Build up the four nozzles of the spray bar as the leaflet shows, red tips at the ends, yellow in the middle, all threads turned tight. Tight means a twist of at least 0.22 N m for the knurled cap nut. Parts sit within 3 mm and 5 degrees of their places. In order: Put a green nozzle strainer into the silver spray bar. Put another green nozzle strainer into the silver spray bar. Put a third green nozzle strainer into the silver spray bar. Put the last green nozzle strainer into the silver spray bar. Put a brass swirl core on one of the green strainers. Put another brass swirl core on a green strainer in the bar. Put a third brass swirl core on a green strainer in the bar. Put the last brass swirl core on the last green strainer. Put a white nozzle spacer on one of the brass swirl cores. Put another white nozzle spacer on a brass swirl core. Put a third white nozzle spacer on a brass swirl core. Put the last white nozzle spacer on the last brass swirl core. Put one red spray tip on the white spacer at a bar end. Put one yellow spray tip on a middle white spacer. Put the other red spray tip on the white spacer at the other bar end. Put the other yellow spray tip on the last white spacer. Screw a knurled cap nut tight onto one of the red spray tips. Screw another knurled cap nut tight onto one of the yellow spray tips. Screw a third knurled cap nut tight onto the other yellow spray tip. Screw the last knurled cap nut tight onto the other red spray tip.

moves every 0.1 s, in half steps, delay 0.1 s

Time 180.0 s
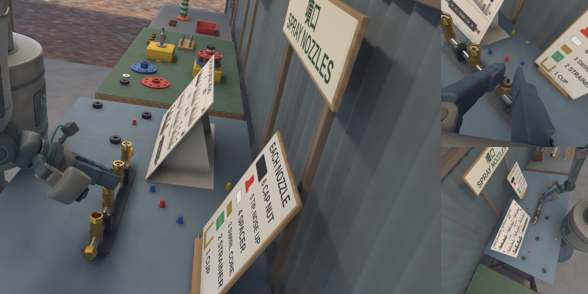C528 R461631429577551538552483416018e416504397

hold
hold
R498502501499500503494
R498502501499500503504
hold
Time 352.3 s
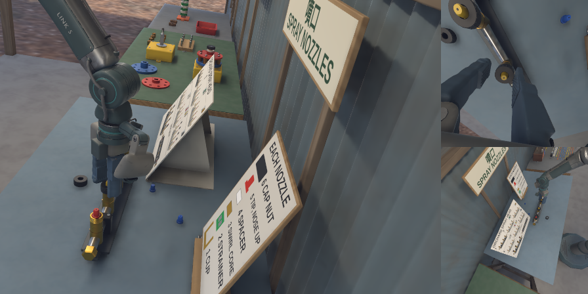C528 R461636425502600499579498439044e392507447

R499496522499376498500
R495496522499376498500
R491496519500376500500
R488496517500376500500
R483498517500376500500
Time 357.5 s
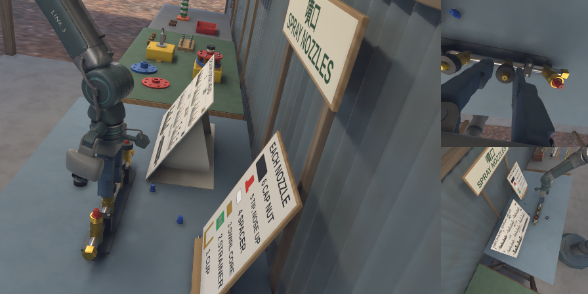C528 R457637424501600499491499400044e391505446

hold
R500498500500492500500
R501498497500478500500
R505496497500450500500
R512496501499414498500
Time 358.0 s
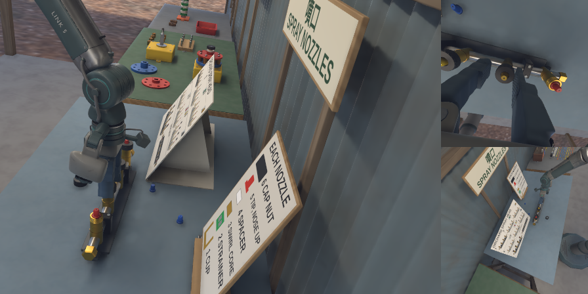C528 R457637423501600499501499400044e391505446

R514496507499390498500
R513498514500382500500
R512496516500380500500
R508496518499380498500
R504496518499380498500
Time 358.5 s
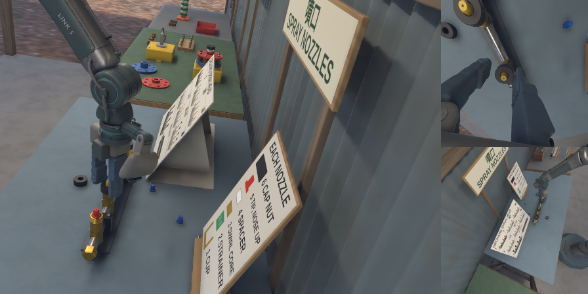C528 R461637426501600499583499445044e392507447

R500496520499380498500
R497496521500380500500
R494496520500380500500
R489498518500380500500
R485498516500382500500
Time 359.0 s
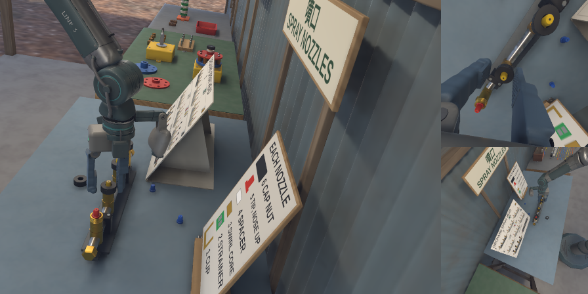C528 R461636430502600500589498546044e393506449

R482496513500382500500
R478496510500380500500
R478496506500380500500
R479498503500380500500
R479498498500380500500
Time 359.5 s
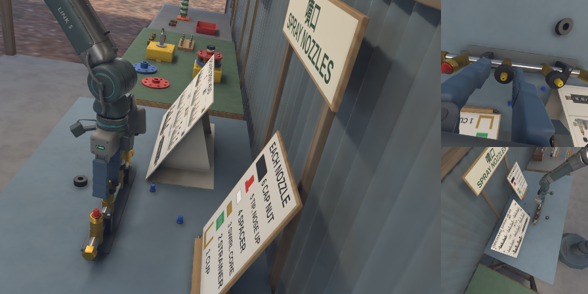C528 R457636433501600501504499600044e392503450

R478498495500380500500
R480496490500380500500
R483496486500380500500
R488496484498380501500
R492498484497380499500
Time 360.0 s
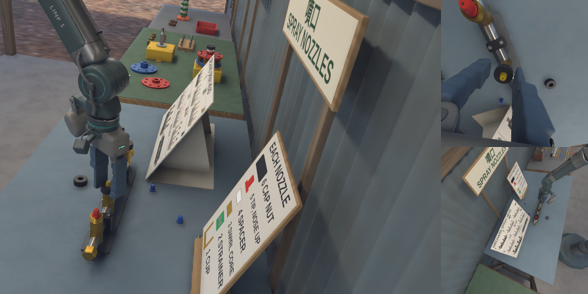C528 R453637430500600501415499552044e391501449

R497498484499380498500
R499496483500382500500
R502496481498382501500
R506496484498380501500
R508498490500398500500
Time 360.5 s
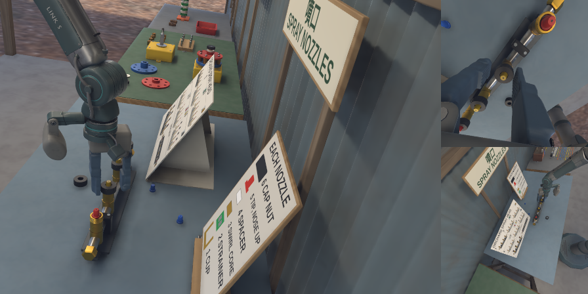C528 R453637425500600499413499452044e390502447

R509496496500430500500
R505498502499462498500
R502496504499484498500
hold
hold
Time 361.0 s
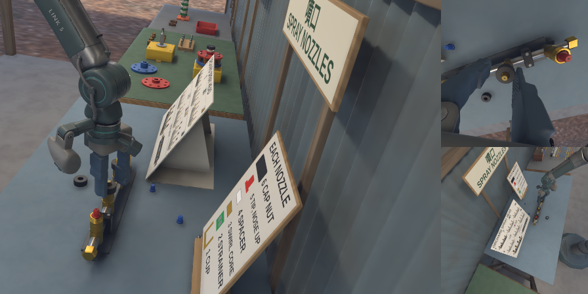C528 R455637424500600499443499418044e391504446

hold
hold
R498496501500500500476
hold
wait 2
R496498502500504500500
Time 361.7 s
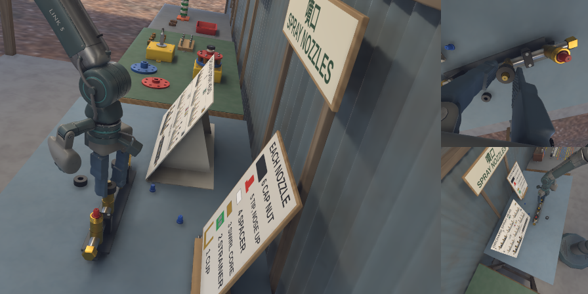C528 R455637424500600499443499418032e391504446

R495498503500524500500
R492498506500548500500
R489498510500578500500
R489498514500602500500
R490498516500614500500
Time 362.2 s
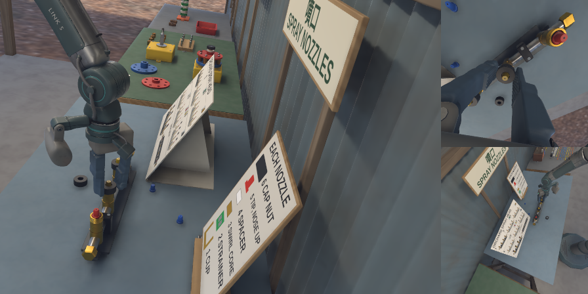C528 R454637426500600499415499447032e391503447

R492498517500616500500
R497498517500616500500
R499498518502616499500
R503498516502616499500
R507498515502618499500
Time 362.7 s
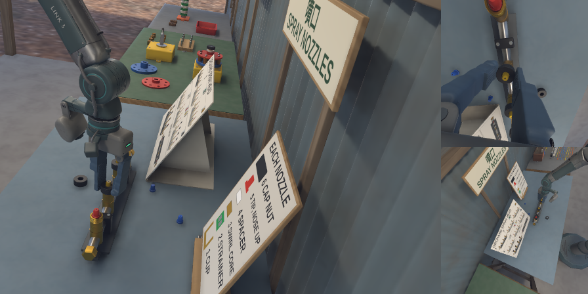C528 R454637430500600500411500545032e391502448

R509498514502618499500
R511498510502616499500
R512498508502616499500
R512498503501616497500
R513498500501618497500
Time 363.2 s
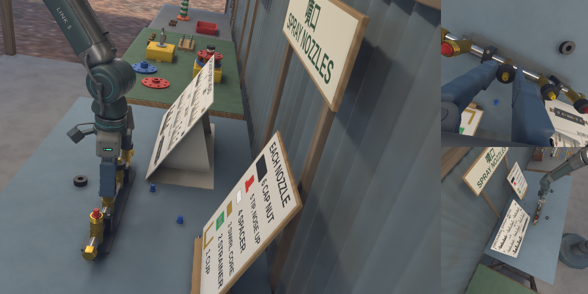C528 R457637432500600501493499600032e392503450

R512498497501618497500
R511498495500616500500
R509498491500616500500
R508498488499618498500
R505498487499618498500
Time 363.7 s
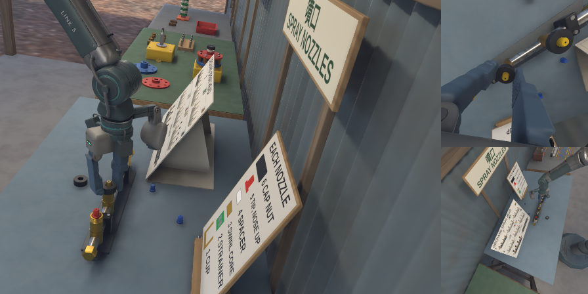C528 R460637430501600501582499558032e393506449

R502498486499616498500
R498498486499616498500
R495498485499616498500
R491498486500618500500
R490498487500618500500
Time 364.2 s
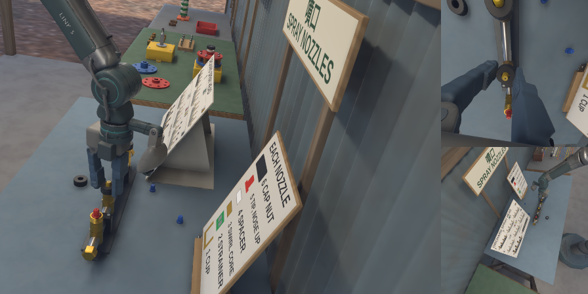C528 R461637426502600500592498460032e393507448

R486498489500618500500
R483498492500616500500
R482498495500614500500
R483498497500596500500
R487496500500570500500
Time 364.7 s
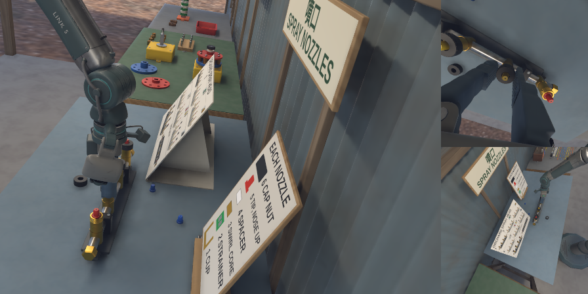C528 R458637424502600499515499401032e392506446

R492496502501538502500
R495496503501516502500
hold
R496496502
R496496502500500500512
